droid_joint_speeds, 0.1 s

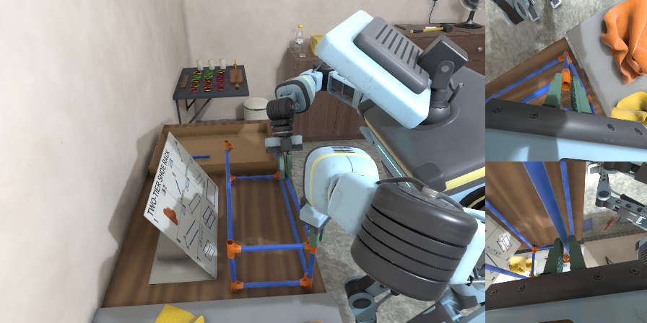R joints 131 73 -105 130 -68 62 -46, 376 -217 179, -4 52 -85, -100 -10 -1, 11. L joints 149 24 -111 129 -72 67 55, 345 72 197, 1 -1 -100, 65 76 0, 15. Torso joints 392. Base. Camera 517 589 770, 0 -83 -55, -100 3 -3

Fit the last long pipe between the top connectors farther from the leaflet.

[0.00, 0.00, 0.00, 0.03, -0.02, -0.01, 0.04, 1.00, 0.00, 0.00, 0.00, 0.00, 0.00, 0.00, 0.00, 1.00, 0.000, 0.000, 0.000, 0.00]
